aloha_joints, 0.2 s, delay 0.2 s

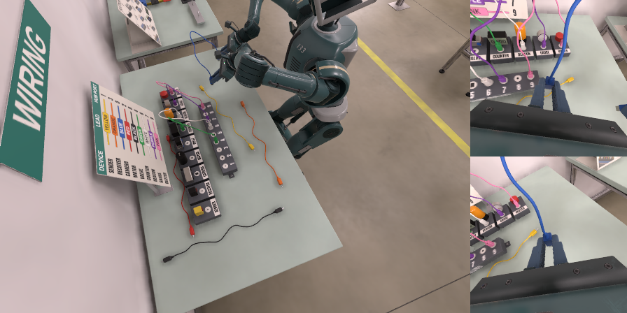R joints 99 52 -103 135 -142 79 92, 472 -165 961, 78 2 -63, 1 -100 -1, 15. L joints 121 15 -118 117 -121 69 111, 490 25 974, 73 -1 -69, -1 -100 1, 15. Torso joints 333. Base. Camera 324 847 1740, 6 -47 -88, -100 -3 -5
[2.106, 0.270, -2.064, 2.046, -2.103, 1.211, 1.941, 0.14, 1.722, 0.900, -1.799, 2.365, -2.484, 1.376, 1.607, 0.14, 0.333, 0.000, 0.000, 0.000]

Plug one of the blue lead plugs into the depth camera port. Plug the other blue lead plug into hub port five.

[2.106, 0.272, -2.065, 2.048, -2.105, 1.210, 1.941, 0.00, 1.722, 0.899, -1.799, 2.365, -2.484, 1.376, 1.606, 0.00, 0.333, -0.007, 0.031, 0.063]
